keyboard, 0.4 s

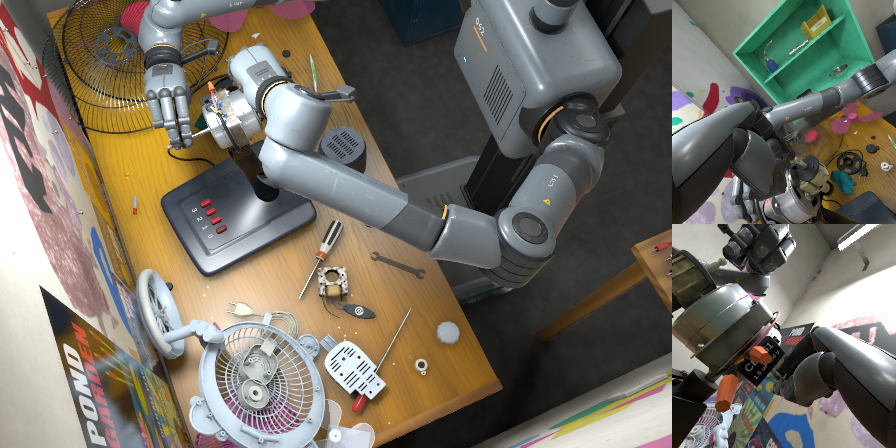R -220 993 556, 18 51 -84, 6 -86 -51, 1, tips 17 38 124, 24 54 124, 6 56 124, -14 43 56. L -91 905 610, -18 94 29, 49 34 -80, 0, tips 24 -44 81, 23 -47 124, 6 -44 75, -13 -40 67. Base. Camera 1384, 3 93 38, 100 -4 0

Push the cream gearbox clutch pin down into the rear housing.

R> x1 L> a2 r1 w1
